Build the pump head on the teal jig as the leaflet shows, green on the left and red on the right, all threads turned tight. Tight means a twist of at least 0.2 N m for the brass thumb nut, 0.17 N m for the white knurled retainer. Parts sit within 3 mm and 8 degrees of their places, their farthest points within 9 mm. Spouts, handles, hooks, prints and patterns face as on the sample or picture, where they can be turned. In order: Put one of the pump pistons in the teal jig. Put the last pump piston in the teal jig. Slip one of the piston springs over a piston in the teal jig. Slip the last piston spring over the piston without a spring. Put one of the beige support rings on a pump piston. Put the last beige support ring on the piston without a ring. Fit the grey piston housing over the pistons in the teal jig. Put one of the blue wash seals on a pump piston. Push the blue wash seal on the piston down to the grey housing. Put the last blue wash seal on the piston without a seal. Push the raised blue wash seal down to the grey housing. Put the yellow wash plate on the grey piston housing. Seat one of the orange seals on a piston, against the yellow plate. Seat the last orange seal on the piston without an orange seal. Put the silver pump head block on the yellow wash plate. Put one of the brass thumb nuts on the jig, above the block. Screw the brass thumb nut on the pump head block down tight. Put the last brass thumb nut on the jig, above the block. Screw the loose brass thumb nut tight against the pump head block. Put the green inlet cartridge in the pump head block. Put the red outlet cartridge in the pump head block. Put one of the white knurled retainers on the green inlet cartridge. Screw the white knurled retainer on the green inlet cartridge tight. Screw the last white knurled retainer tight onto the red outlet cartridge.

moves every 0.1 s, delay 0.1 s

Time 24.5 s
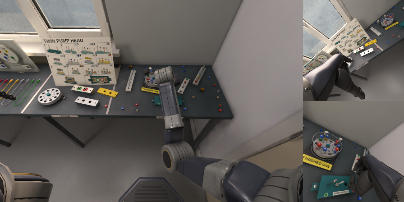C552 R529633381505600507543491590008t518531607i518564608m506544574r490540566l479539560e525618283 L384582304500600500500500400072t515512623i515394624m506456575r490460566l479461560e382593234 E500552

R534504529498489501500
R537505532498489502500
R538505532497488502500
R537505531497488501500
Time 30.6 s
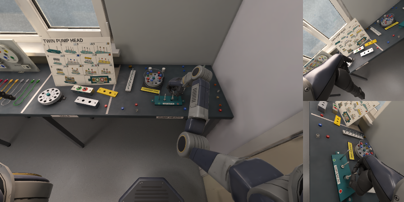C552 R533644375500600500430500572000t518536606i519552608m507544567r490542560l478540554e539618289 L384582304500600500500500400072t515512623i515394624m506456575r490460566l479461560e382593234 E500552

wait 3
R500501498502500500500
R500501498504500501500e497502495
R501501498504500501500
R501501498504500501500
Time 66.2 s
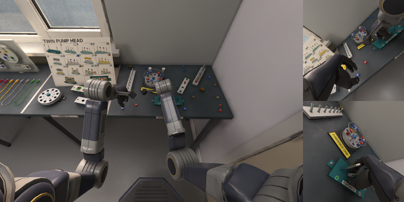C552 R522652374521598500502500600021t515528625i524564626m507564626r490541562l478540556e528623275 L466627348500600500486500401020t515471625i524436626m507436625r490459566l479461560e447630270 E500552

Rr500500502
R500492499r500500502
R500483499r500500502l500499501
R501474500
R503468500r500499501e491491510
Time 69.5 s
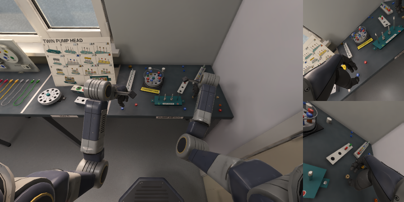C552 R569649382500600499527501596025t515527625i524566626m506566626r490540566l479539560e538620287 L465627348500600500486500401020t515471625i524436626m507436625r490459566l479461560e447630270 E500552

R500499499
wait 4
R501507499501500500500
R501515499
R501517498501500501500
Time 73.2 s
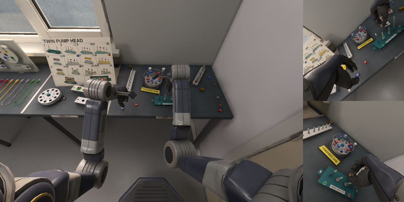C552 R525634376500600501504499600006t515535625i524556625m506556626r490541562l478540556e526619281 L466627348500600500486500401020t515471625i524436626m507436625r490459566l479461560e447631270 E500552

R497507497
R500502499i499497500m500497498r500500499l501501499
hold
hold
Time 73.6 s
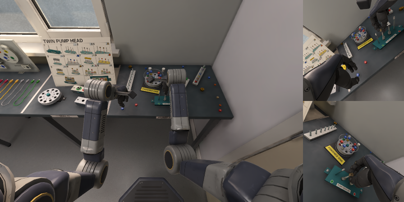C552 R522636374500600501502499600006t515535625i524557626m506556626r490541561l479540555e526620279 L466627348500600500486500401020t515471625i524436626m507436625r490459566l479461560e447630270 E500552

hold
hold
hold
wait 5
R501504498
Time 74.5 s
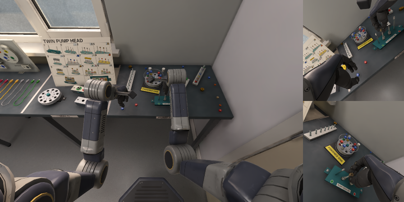C552 R522636375499600501502499600006t515535625i524557626m506556625r490541561l479541555e526620279 L466627348500600500486500401020t515471625i524436626m507436625r490459566l479461560e447630270 E500552

R501508498500499499500
R501509498
R501507499
R500507499
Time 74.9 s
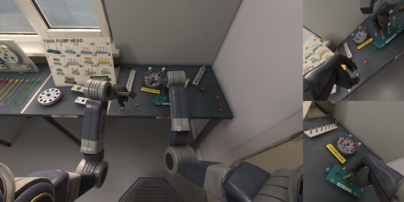C552 R522639374500600500501500600006t515535625i524557626m506556625r490541561l479541555e526621278 L466627348500600500486500401020t515471625i524436626m507436625r490459566l479461560e447631270 E500552

R500508499
R500511499
R501513499i499495498m500498499
R501513499
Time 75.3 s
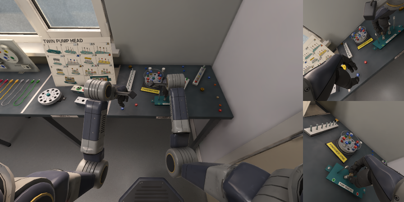C552 R522644374500600500501500600006t515535625i524557626m506556625r490541561l479541555e528623276 L466627348500600500486500401020t515471625i524436626m507436625r490459566l479461560e447630270 E500552

R500511499
R500507499
hold
hold
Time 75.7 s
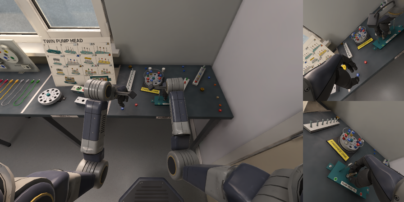C552 R522648374500600500501500600006t515535625i524556626m506556625r490541561l479541555e528624275 L466627348500600500486500401020t515471625i524436626m507436625r490459566l479461560e447630270 E500552

Rt500505499i499497499
Rt500502500i500499500m500499500
Rt500499500i500501500m500501500
Rt500498500i500502500m500502500
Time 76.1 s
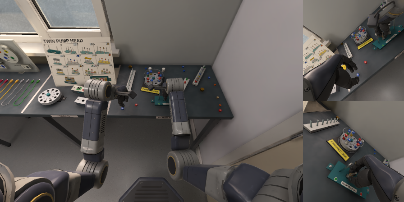C552 R522648374500600501501499600007t515534625i524556626m506556626r490541561l479541555e528624275 L466627348500600500486500401020t515471625i524436626m507436625r490459566l479461560e447631270 E500552

Rt500497500i500503500m500504500
Rt500496500i500504500m500505500
Rt500495500i500508500m500507500r500500502l500500502
Rt500497500i500506500m500505500r500499503
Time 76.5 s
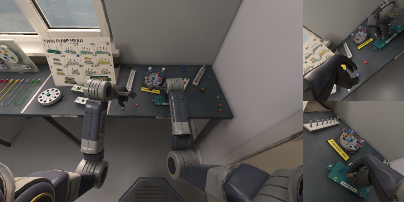C552 R522648374500600500501500600015t515531625i524560626m506561625r490541561l479541555e528624275 L466627348500600500486500401020t515471625i524436626m507436625r490459566l479461560e447631270 E500552

hold
Rr500500502l500500502
Rr500500502
hold
R500498499r500500502l500499501
R500490499
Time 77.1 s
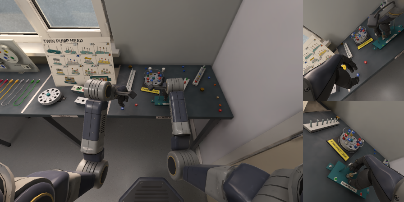C552 R522648374500600500501500600022t515528625i524565626m506565625r490540565l479540558e528624275 L466627348500600500486500401020t515471625i524436626m507436625r490459566l479461560e447630270 E500552

R501480499
R502471499l500499501
R503466499t500499500i499501500m500501500e490489514
R509465500499501500500
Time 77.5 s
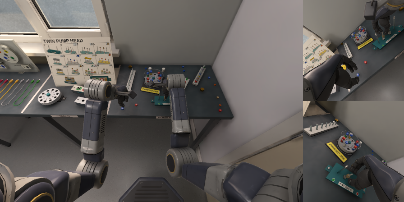C552 R522639374500600501501499600022t515528625i524565626m506565625r490540566l478539559e526621279 L466627348500600500486500401020t515471625i524436626m507436625r490459566l479461560e447631270 E500552

R516468500m500501500
R527477501500501500500
R534488502500502500500
R538499502500502500500
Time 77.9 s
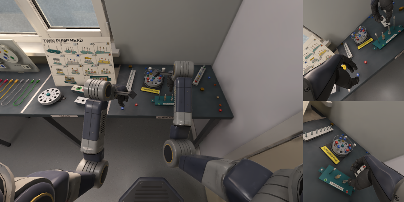C552 R531627375500600500503500600024t515527625i523566626m506566625r490540566l478539560e527617285 L466627348500600500486500401020t515471625i524436626m507436625r490459566l479461560e448630270 E500552

R539506502500502500500
R544510503500502500500
R549512503500502500500
R551513503500502500500
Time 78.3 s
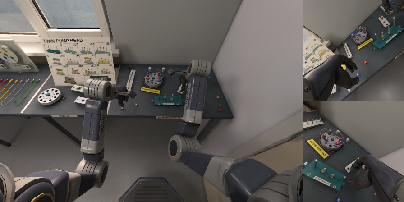C552 R549630376500600500506500600024t515527625i523566626m506566625r490540566l478539560e533618287 L466627348500600500486500401020t515471625i524436626m507436625r490459566l479461560e447630270 E500552

R551513503500502500500e515498509
R551512503501503500500e515496510
R551512503
R551512503500502500500
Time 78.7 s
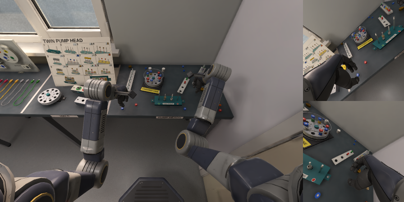C552 R569635378500600500509500600024t515527625i523566626m506566625r490540566l478539560e538617290 L465627348500600500486500401020t515471625i524436626m507436625r490459566l479461560e447630270 E500552

R551512503500503500500
R551512503500503500500
R551512502500502500500
R545511502501502499500
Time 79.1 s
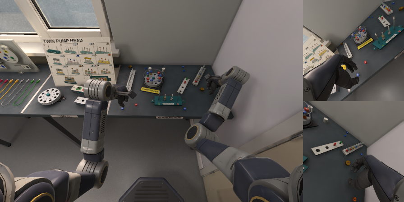C552 R594642380499600499513501599024t515527625i523566626m506566625r490540566l478539560e551613296 L465627348500600500486500401020t515471625i524436626m507436625r490459566l479461560e447630270 E500552

R538512502501502499500
R524513501
R511513500
R502508500
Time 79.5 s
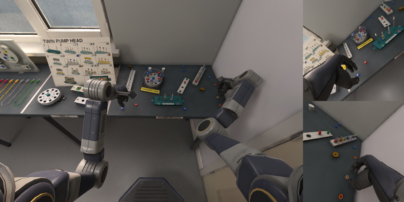C552 R608648381500600499515501599024t515527625i523566626m506566625r490540566l478539560e557612298 L465627348500600500486500401020t515471625i524436626m507436625r490459566l479461560e447630270 E500552

hold
hold
hold
hold
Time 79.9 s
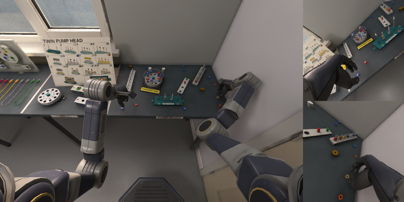C552 R608649381500600500515500599024t515527625i523566626m506566625r490540566l478539560e558612298 L465627348500600500486500401020t515471625i524436626m507436625r490459566l479461560e447630270 E500552

hold
hold
R499498499
R498498498
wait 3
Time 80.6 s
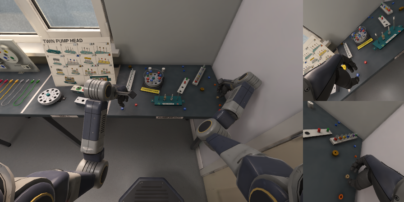C552 R608649381500600500515500599024t515527625i523566626m506566625r490540566l478539560e557612298 L465627348500600500486500401020t515471625i524436626m507436625r490459566l479461560e447630270 E500552

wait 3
R500508500
R500516500
R500518499
R500514499
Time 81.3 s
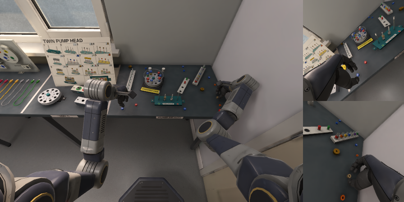C552 R608654381500600500515500599024t515527625i523566626m506566625r490540566l478539560e558613297 L465627348500600500486500401020t515471625i524436626m507436625r490459566l479461560e447630270 E500552

R499507499
hold
R499500499t500507500i501494500m500495500
Ri500493500
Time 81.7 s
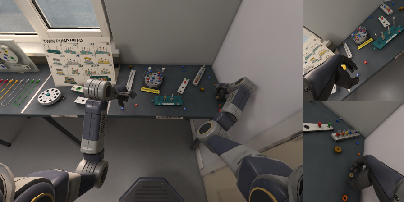C552 R608656381500600500515500599022t514528625i524565626m506565626r490540566l478539560e558614296 L465627348500600500486500401020t515471625i524436626m507436625r490459566l479461560e447630270 E500552

Rt501508499i500493499m500495500
Rt501508499i500492499m500494500
Rm500495500
Rt500501500i500498500m500494500
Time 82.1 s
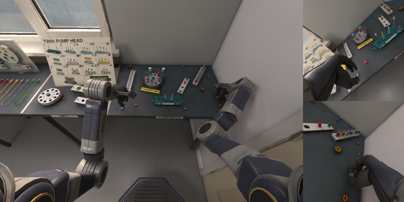C552 R608656381500600500515500599008t515535625i524557626m506558626r490540566l478539560e558614296 L465627348500600500486500401020t515471625i524436626m507436625r490459566l479461560e447630270 E500552

Rt500503499i499498499m500499499
Rt501506498i499497499m500498498r500500498l501501498
R499499499r500500497
R499490499l501500497e497496504
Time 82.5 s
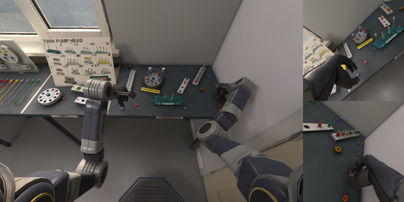C552 R608656381500600500515500599007t515535625i524556626m506557625r490540565l479539559e558613296 L465627348500600500486500401020t515471625i524436626m507436625r490459566l479461560e447630270 E500552

R497480499500499500500r500500497l500500498
R488474498500496500500
R477474497500493500500
R467478496500489500500t500505499r499501498l500501499
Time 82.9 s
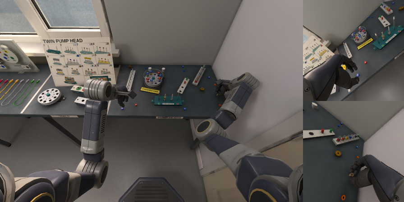C552 R603647380500600500509500600007t515535625i524556626m506558625r491540562l479539556e555613297 L465627348500600500486500401020t515471625i524436626m507436625r490459566l479461560e447630270 E500552

R459482495500486500500
R454484495500484500500
R450483495500483500500
R449483494500482501500
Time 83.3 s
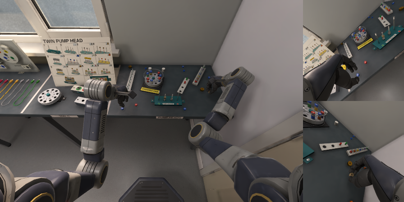C552 R587641379501600500489500599007t515535625i524556626m506558625r490541561l478540555e550614295 L465627348500600500486500401020t515471625i524436626m507436625r490459566l479461560e447630270 E500552

R449483495500482501500e484499500
R450483495499482500500
R449483495499483500500
R450483494500483501500
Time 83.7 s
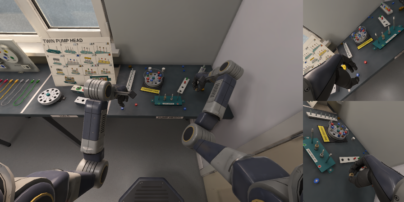C552 R562632377501600500460501592007t515535625i524556626m506558625r490541561l478540555e542615294 L465627348500600500486500401020t515471625i524436626m507436625r490459566l479461560e447630270 E500552

R450484494500482501500
R449485494500482500500
R451491495500483500500
R461506496500487501500
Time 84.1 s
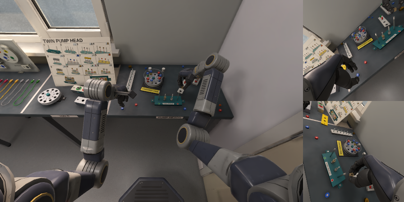C552 R540627375501600500437501578007t515535625i524556626m506558625r490541561l478540555e537613294 L465627348500600500486500401020t515471625i524436626m507436625r490459566l479461560e447630270 E500552

R474521497500491501500e493504492
R488524498500495500500
R497518498
R500509499m500499500
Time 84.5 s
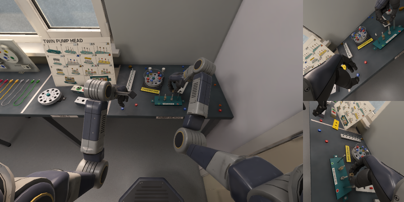C552 R533636374501600500431501572007t515535625i524556626m506558625r490541561l478540555e535616291 L466627348500600500486500401020t515471625i524436626m507436625r490459566l479461560e447631270 E500552

R500503499
hold
hold
hold
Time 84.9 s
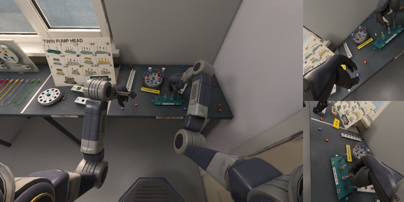C552 R533636374500600500431501572007t515535625i524556626m506558626r490541561l478540555e536616290 L465627348500600500486500401020t515471625i524436626m507436625r490459566l479461560e447631270 E500552

hold
hold
R501499499
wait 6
R500504498
R500508497500500501500
R500509498
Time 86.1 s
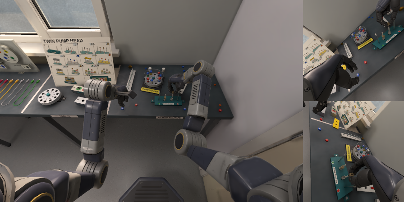C552 R533637374500600500431500572007t515535625i524556626m506558626r490541561l478540555e536616290 L465627348500600500486500401020t515471625i524436626m507436625r490459566l479461560e447631270 E500552

R500507499
R500507499
R500508499
R500511499
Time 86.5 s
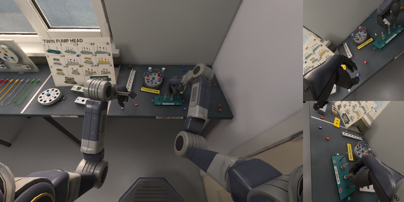C552 R533641374500600500431500572007t515535625i524556626m506558626r490541561l478540555e536618288 L465627348500600500486500401020t515471625i524436626m507436625r490459566l479461560e447631270 E500552

R500513499501499500500
R501513499
R501511498500500500500
R500506499
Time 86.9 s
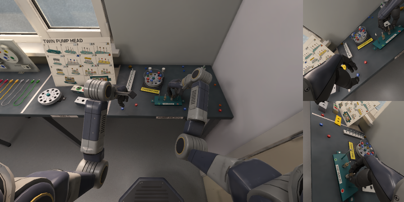C552 R533646374500600500430500572007t515535625i524556626m506558626r490541561l478540555e537619287 L465627348500600500486500401020t515471625i524436626m507436625r490459566l479461560e447631270 E500552

hold
hold
hold
Rt500503499i500498499 L492501502t500507500i499492500m500492500
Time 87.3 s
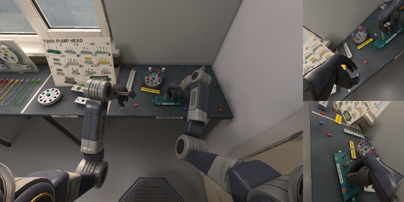C552 R533648374500600500430500572007t515535625i524556626m506558626r490541561l478540555e537620287 L466627348500600500486500401020t515471625i524436626m507436625r490459566l479461560e447631270 E500552

Rt501500500i500499500m500499500 L482503505500501500500t500516500i499483500m500484500
R500500499t500498500i500502500m500502500 L471506508500502500500t500516500i500483500m500484500
R500498499t500497500i500503500m500503500 L462508511500502500500
R500490499t500496500i500504500m500505500 L456509513500502500500
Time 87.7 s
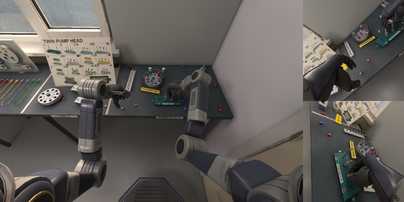C552 R533648374500600500430500572010t515534625i524557626m506559626r490541561l478540555e537620287 L456629351500600500484500401051t515486625i524420626m507420625r490459566l479461560e445630270 E500552

R501480499t500494500i500508500m500506500r500500501l500500501 L454509514500502500500i500499500
R503470497500502500500t500496500i499506500r500500502l500500502 L453509515501502500500
R505466495500504500500m500502500 L452510515501502500500
R510467491500507500500r500500502l500500502e495495506 L452509514500502500500
